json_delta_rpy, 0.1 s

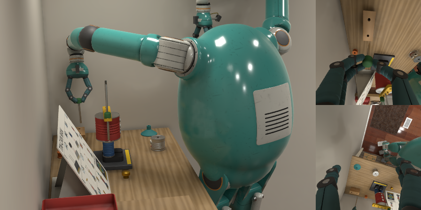R 308 -182 380, 0 -1 -100, -99 17 0, 126, tips 0 -75 146, 12 74 147, -12 74 147. L 540 287 197, -29 17 -94, -48 -88 -1, 13, tips 0 15 145, 12 -16 146, -12 -13 146. Base. Camera -1256 1324 745, 75 -60 -27, -63 -78 -2

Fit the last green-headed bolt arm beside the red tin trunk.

{"left": {"position": {"x": -13.1, "y": -0.6, "z": 19.9}, "rotation": {"roll": 0.2, "pitch": -0.4, "yaw": 1.5}, "grip": 0.00}}
